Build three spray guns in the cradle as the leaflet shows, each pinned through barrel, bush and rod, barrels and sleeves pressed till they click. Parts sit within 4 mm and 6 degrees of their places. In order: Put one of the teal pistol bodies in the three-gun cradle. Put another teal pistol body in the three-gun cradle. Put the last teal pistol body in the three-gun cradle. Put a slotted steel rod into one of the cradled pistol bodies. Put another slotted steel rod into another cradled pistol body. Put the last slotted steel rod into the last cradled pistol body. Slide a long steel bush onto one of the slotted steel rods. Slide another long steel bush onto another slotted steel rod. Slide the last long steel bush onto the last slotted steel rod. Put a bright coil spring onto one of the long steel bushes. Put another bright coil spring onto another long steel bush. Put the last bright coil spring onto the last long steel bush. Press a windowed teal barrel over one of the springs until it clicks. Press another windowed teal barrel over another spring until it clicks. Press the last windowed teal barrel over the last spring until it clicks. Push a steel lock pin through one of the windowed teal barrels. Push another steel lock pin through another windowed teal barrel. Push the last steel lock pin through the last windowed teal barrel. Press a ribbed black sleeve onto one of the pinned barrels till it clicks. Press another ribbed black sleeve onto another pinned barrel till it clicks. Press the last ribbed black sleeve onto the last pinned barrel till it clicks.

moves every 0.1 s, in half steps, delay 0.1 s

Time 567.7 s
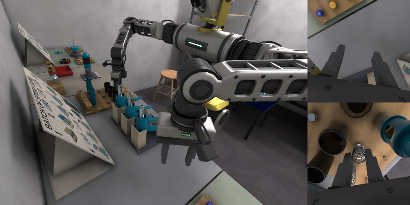C534 R459617451500600501514499599022e469537517 L523582307500600500400500506048e594520311

R510436478e496480494 Le500500500
R518416456
R531420428
R541434408
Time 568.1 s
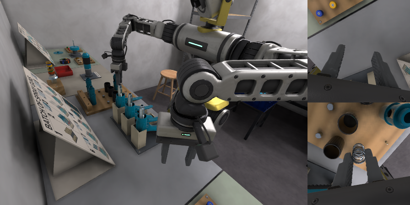C534 R462601444499600500515500599022e468533516 L523582307500600500400500506048e594520311

R545442396
R545444394e459458390
R545444394e471452388
R545444396e485452384
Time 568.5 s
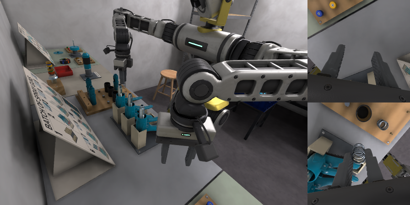C534 R472588421499600501514499599022e458525494 L522582307500600500400500506048e594520311

R545444396
R545444394
R545444394
R545444396
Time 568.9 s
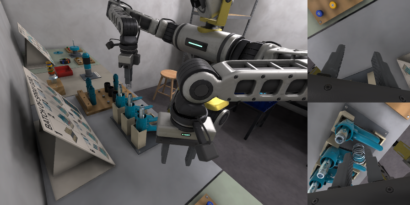C534 R481577401500600501514499599022e457516468 L523582307500600500400500506048e594520311

R545444396
R545448396e545470400
R543468400
R537492412
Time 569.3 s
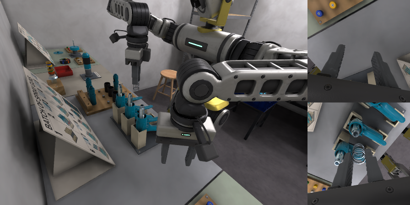C534 R492564375500600501514499599022e465509444 L523582307500600500400500506048e594520311

R524518446
R508532480
R498524496
hold
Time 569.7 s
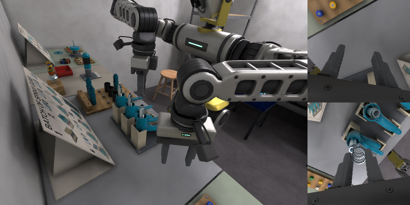C534 R497568365500600501514499599022e471511432 L522582307500600500400500506048e594520311

hold
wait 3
R500500502
hold
hold
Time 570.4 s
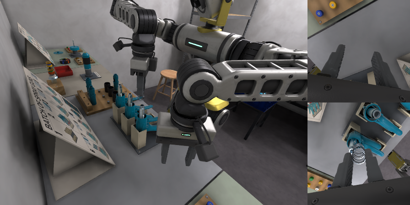C534 R497568365500600500514500599022e471511432 L523582307500600500400500506048e594520311

hold
R500502496498500496500
R500504492498500492500
R502506486498500486500
R504508480498500484500
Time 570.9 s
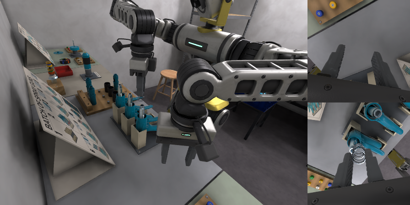C534 R497569365503600500514500599022e470512432 L523582307500600500400500506048e594520311

R504508484498500486500
R502506490498500490500
R500508494498500492500
R500512498498500494500
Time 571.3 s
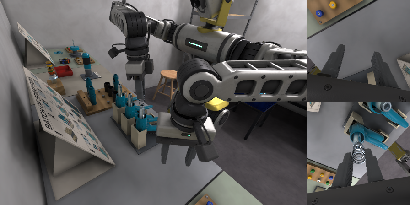C534 R497570361513599498514500599022e469516431 L523582307500600500400500506048e594520311

R498516500
R496518500
R498516500
R500510500
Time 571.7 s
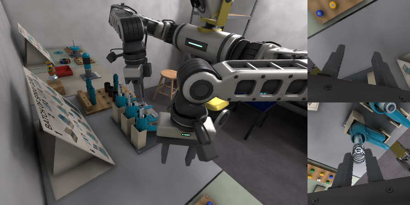C534 R497573361516599497514500599022e468519432 L523582307500600500400500506048e594520311

R504506500
R508504500500500502500
R508508500502500512500
R506510500504500520500
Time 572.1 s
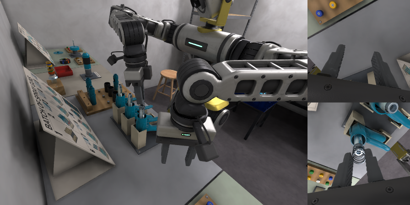C534 R498575361515599497514500599022e468519431 L522582307500600500400500506048e594520311

R502506498502500516500
hold
hold
hold
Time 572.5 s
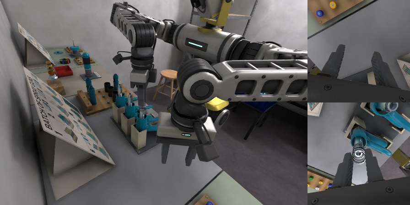C534 R498576361505600499514500599022e471517429 L523582307500600500400500506048e594520311

R502514500500500504500
R502528502502500506500
R502552502502500506500
R500560498500500504500
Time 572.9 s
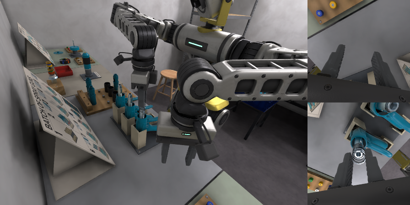C534 R499579361502600499514500599022e471517428 L523581307500600500400500506048e594520311

R500550500
R500534502
R500518500
hold
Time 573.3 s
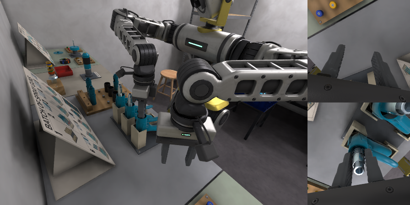C534 R499590361501600499514501599022e471522427 L523582307500600500400500506048e594520311

hold
hold
R500498500500500500513
hold
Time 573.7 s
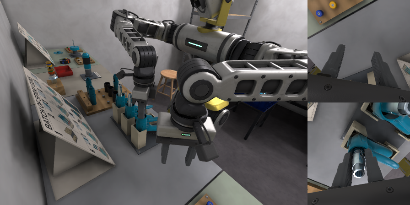C534 R499590361501600499514501599022e471523427 L523582307500600500400500506048e594520311

hold
hold
R500492500
R500474500e504480500
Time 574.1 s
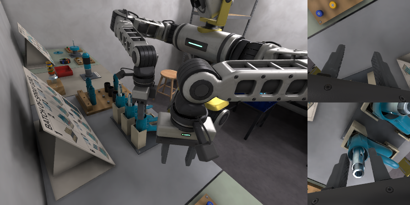C534 R499590361501600499514500599035e471523427 L523582307500600500400500506048e594520311

R500446500
R500412500
R486400512500496500500
R464410532502492500500
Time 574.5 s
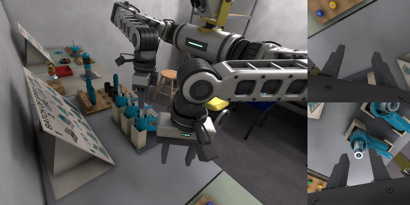C534 R499578361501600499514501599035e472516428 L523582307500600500400500506048e594520311

R442446554502488500500
R423494573500486500500
R413526583500484500500
R409534587502482500500e457522596
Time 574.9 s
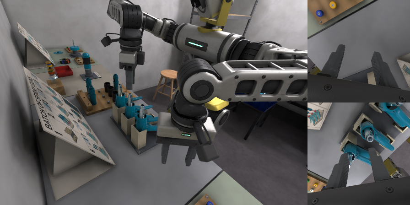C534 R484568374500600499505501600035e465512441 L523582307500600500400500506048e594520311

R411534587502482500500e467520596
R411534585500482502500e475522594
R411534585500482502500
R411534585502482500500
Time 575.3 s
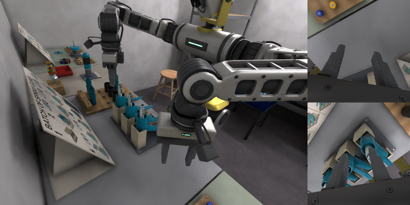C534 R464575393500600499491501600035e457517462 L523582307500600500400500506048e594520311

R411534585502482500500
R411532585500482500500
R411532585500482500500
R409532583502482502500e508516558
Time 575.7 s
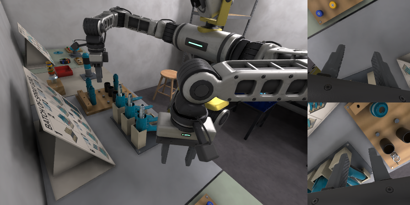C534 R444582412500600500477501597035e455524481 L523582307500600500400500506048e594520311

R411538581502482502500e510516552
R415546579500484500500e508524542
R433566565500486500500e504524524
R460590538e500530508
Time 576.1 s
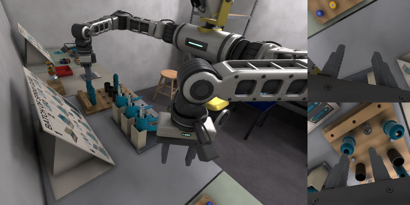C534 R427590427500600500466500594035e457528493 L523582307500600500400500506048e594520311

R484588516500496502500
R496564504
R500536500
R500514498
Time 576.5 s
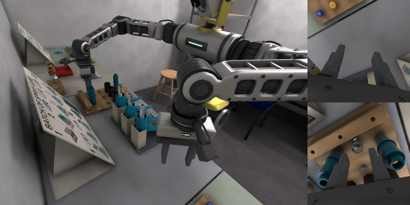C534 R421608433500600500462500593035e457534493 L523582307500600500400500506048e594520311

hold
hold
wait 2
R500514498
R500528498
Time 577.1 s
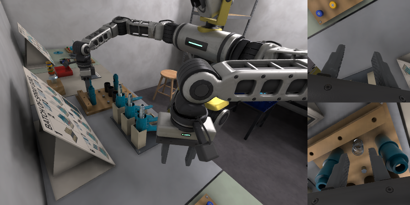C534 R421609433500600500462500593035e457535493 L523582307500600500400500506048e594520311

R500536498502500498500
R500532498
R502520500500500500500
hold
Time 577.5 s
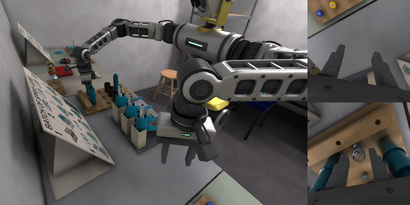C534 R421616432500600501462500593035e456538490 L522582307500600500400500506048e594520311

hold
hold
R500500500500500500481
hold
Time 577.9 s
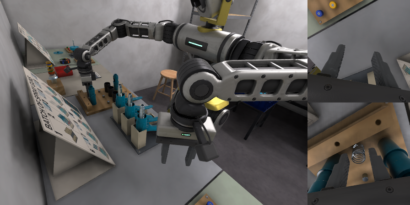C534 R422617432500600500462500593035e456538491 L523582307500600500400500506048e594520311

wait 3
R500500500500500500490
hold
hold
R500484498
R500464498
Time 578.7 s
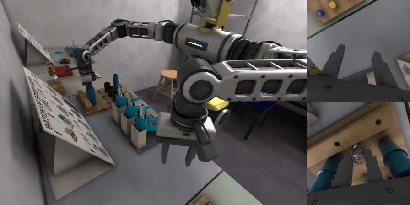C534 R422617432500600501462500593022e456538491 L523582307500600500400500506048e594520311

R500432500
R502406498
R510390492500502500500
R524390480500506500500e504454502
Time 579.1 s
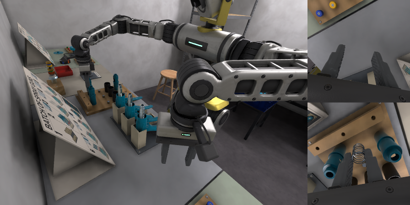C534 R422600432500600500463500593022e457533493 L523582307500600500400500506048e594520311

R550412458502514500500
R574438437502518498500
R583454427500520498500
R587458425500522500500
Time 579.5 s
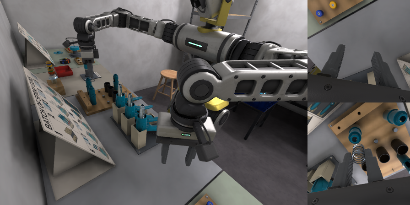C534 R434582421500600501473499596022e457525491 L523582307500600500400500506048e594520311

R589460423500522500500
R587460423498522500500e498468438
R587462425498524498500e501466432
R587462425500524498500e505468428
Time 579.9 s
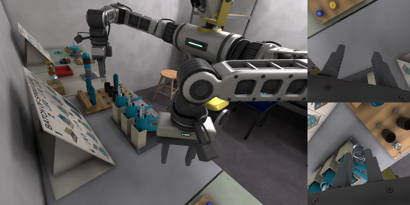C534 R451574407499600501487499599022e456519479 L522582307500600500400500506048e594520311

R587460425500522500500e511468420
R587460425500522500500e517466418
R583476429500522500500e521474420
R573492435498518500500e521484428
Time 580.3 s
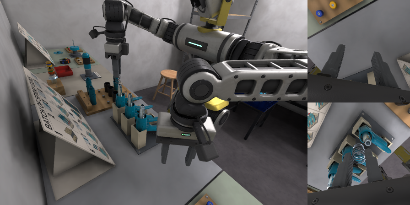C534 R473565389500600501506499600022e459512461 L523581307500600500400500506048e594520311

R546512460498512498500e512500456
R520524484e502508482
R504520496
hold
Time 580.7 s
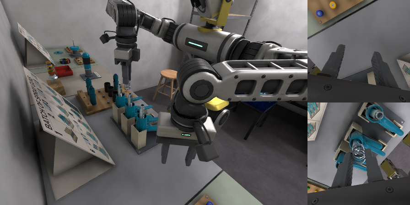C534 R482567381500600500514499599022e462511450 L523582307500600500400500506048e594520311

hold
hold
R500502498500500498500
R504504496498500494500
R508508490496500488500
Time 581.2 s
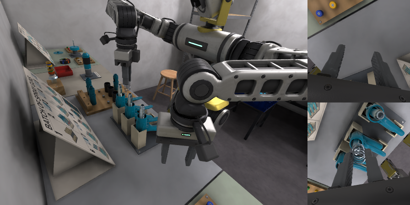C534 R482568381501600500514500599022e461511450 L523582307500600500400500506048e594520311

R508510488496500482500
R506508490498500484500
R506506494498500490500
R504508496498500494500
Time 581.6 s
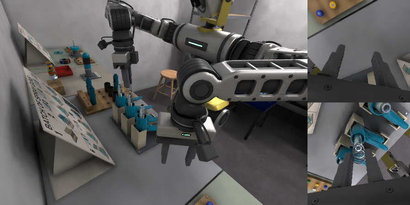C534 R484570379512599498514500599022e460515450 L522582307500600500400500506048e594520311

R500512500498500496500
R498516500
R496518500
R498514500
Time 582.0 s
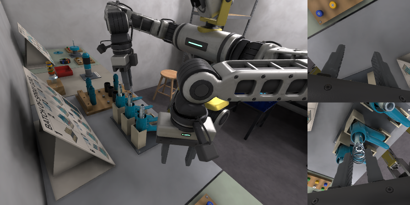C534 R484572378515599497514501599022e459517451 L523582307500600500400500506048e594520311

R500510500
R504508500
R506506500
R508508500502500510500
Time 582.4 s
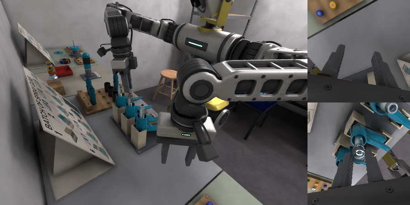C534 R484575378515599497514501599022e459518450 L523582307500600500400500506048e594520311

R506512498504500520500
R504514500504500516500
hold
hold
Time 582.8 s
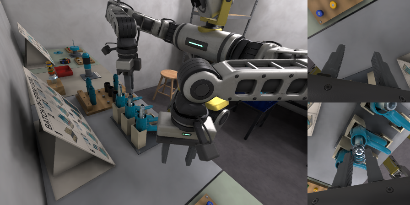C534 R485575378505600498514501599022e461516448 L523582307500600500400500506048e594520311

R500512500
R500510500
R500500500500500496500
R498490502498496492500
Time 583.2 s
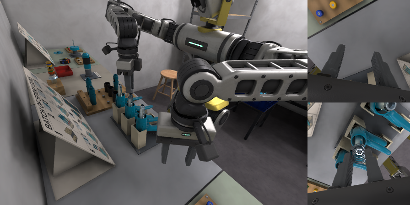C534 R485575378505600499514500599022e461516448 L523582307500600500400500506048e594520311

R494488500498478486500
R494492500500464484500
R494500498500472490500
R496506498
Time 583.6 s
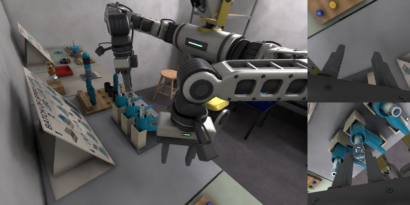C534 R484573378514599500499501600022e460518449 L523582307500600500400500506048e594520311

R498508500
R500508500
R504506500
R508506502
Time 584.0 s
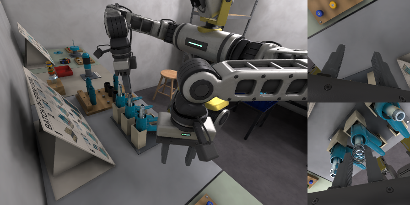C534 R484575378515599500494501600022e460519449 L523582307500600500400500506048e594520311

R508508502500500512500
R504510500500500520500
R504506498498500514500
hold
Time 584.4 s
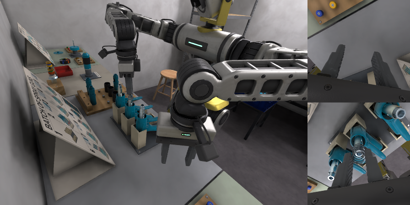C534 R485576378506600500494501600022e460518447 L523582307500600500400500506048e594520311

hold
hold
R500512500500500506500e504494494
R500528500500500510500e504498492
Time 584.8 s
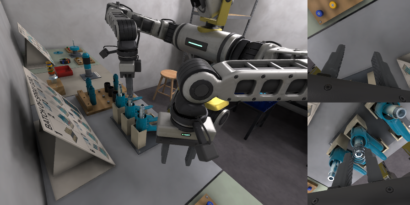C534 R485577378505600499494501600022e460518447 L523582307500600500400500506048e594520311

R500544500500500508500e502508490
R500556500e498520492
R500550500e496526494
R500534500e498516496
